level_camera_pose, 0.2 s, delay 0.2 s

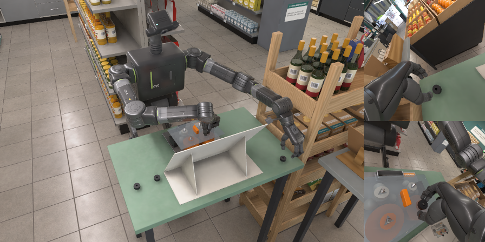R 116 896 1039, 0 100 0, 37 0 93, 33, tips 14 23 124, 24 71 126, 6 71 125, -10 40 66, -22 39 60. L 491 925 920, 0 100 0, -57 0 82, 45, tips 15 -17 124, 23 -76 126, 6 -77 126, -10 -40 66, -22 -39 60. Base. Camera 992, -1 63 78, 100 1 0
R529724510500600500537500593033t500500500i500500500m500500500r500500500l500500500 L623731480500600500443500582045t500500500i500500500m500500500r500500500l500500500 B500500500

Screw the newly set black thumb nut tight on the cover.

R529724510500600500464500593022t501508500i500494500m500495500r500501499 L623731480500600500443500582044l500500499
